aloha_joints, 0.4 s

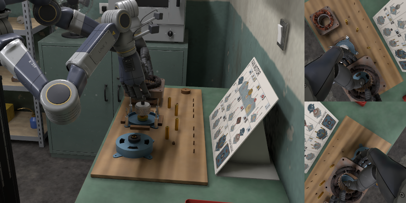R joints 24 66 -60 101 55 -108 150, 502 -46 230, 24 69 -69, 15 -72 -67, 58, tips 15 11 124, 21 82 125, 4 86 125, -13 83 122, -27 84 110. L joints 25 66 -61 102 55 -109 156, 499 49 229, 28 -67 -69, -10 -73 67, 58, tips 15 -11 124, 21 -83 125, 4 -86 125, -12 -83 121, -27 -85 109. Torso joints 645. Base. Camera 638 -1148 643, -9 92 -39, 99 11 2
[0.431, 1.154, -1.063, 1.780, 0.968, -1.897, 2.716, 0.61, 0.015, -0.011, 0.124, 0.021, -0.083, 0.125, 0.004, -0.086, 0.125, -0.012, -0.083, 0.121, -0.027, -0.085, 0.109, 0.426, 1.144, -1.040, 1.757, 0.968, -1.886, 2.624, 0.60, 0.015, 0.011, 0.124, 0.021, 0.082, 0.125, 0.004, 0.086, 0.125, -0.013, 0.083, 0.122, -0.027, 0.084, 0.110, 0.645, 0.000, 0.000, 0.000]

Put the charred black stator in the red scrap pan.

[0.409, 1.137, -1.051, 1.787, 0.978, -1.846, 2.731, 0.45, 0.015, -0.011, 0.124, 0.021, -0.071, 0.124, 0.004, -0.054, 0.115, -0.012, -0.069, 0.120, -0.027, -0.085, 0.109, 0.401, 1.127, -1.029, 1.764, 0.980, -1.836, 2.643, 0.45, 0.015, 0.011, 0.124, 0.020, 0.073, 0.125, 0.004, 0.054, 0.115, -0.012, 0.065, 0.118, -0.027, 0.084, 0.110, 0.645, 0.002, -0.011, -0.001]
